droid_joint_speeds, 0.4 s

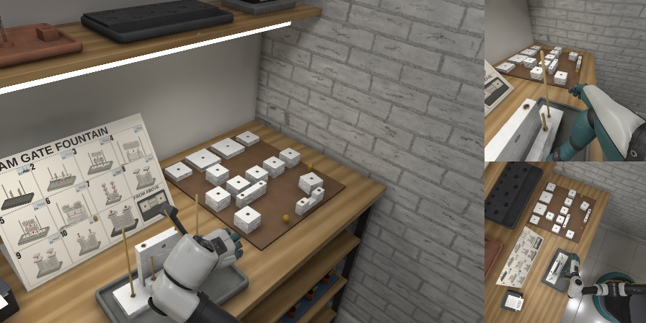R joints 46 -1 77 -51 -103 111, 590 -362 906, 45 -26 -85, -47 -88 2, 96, tips 15 -24 116, 21 119 116, 4 119 117, -12 120 114, -29 116 93. Torso joints 261. Base. Camera 333 190 1575, 26 -79 -56, -94 -35 6

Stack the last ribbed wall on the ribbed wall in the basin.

[-0.11, 0.62, 0.14, 0.63, 0.05, -0.20, 0.00, 0.000, -0.003, -0.002, 0.000, 0.000, 0.000, 0.000, 0.000, 0.000, 0.000, 0.000, 0.000, 0.000, 0.000, 0.000, 0.000, 0.000, 0.000, 0.000]
